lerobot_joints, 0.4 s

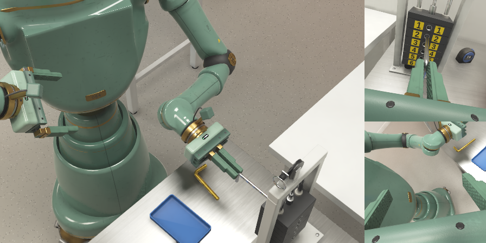R joints 86 42 -42 104 -91 111 -42, 408 -112 377, -20 75 -64, 94 -5 -35, 110. L joints 31 26 -45 115 -10 -95 -84, 571 220 135, 92 35 -16, 35 -94 1, 7. Torso joints 326. Camera 1137 -164 1230, -55 24 -80, 40 92 0
{"right_j1.pos": 86.3, "right_j2.pos": 42.2, "right_j3.pos": -42.0, "right_j4.pos": 103.9, "right_j5.pos": -91.0, "right_j6.pos": 110.9, "right_j7.pos": -42.2, "right_grip.pos": 100, "left_j1.pos": 30.9, "left_j2.pos": 26.5, "left_j3.pos": -44.5, "left_j4.pos": 115.4, "left_j5.pos": -10.0, "left_j6.pos": -94.6, "left_j7.pos": -84.2, "left_grip.pos": 6, "t1.pos": 326.3}

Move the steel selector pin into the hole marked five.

{"right_j1.pos": 86.4, "right_j2.pos": 42.2, "right_j3.pos": -42.0, "right_j4.pos": 104.0, "right_j5.pos": -91.0, "right_j6.pos": 110.9, "right_j7.pos": -42.1, "right_grip.pos": 100, "left_j1.pos": 28.8, "left_j2.pos": 27.4, "left_j3.pos": -48.0, "left_j4.pos": 113.0, "left_j5.pos": -14.2, "left_j6.pos": -93.5, "left_j7.pos": -78.9, "left_grip.pos": 0, "t1.pos": 326.0}
